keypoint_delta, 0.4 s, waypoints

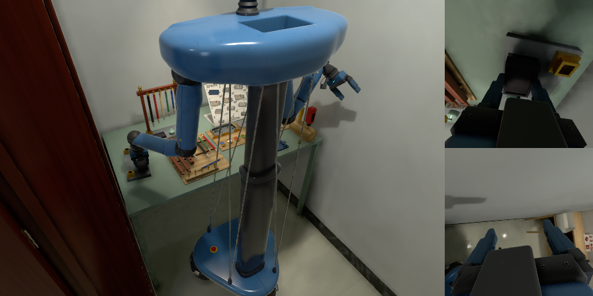R 655 629 1269, 70 64 -31, 37 -70 -61, 94. L -468 994 1151, -9 97 24, -94 0 -35, 55. Base. Camera 1851, -1 61 79, 100 1 0

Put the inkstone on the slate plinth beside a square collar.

R500500500 L500500500509500504491500496 B501499500
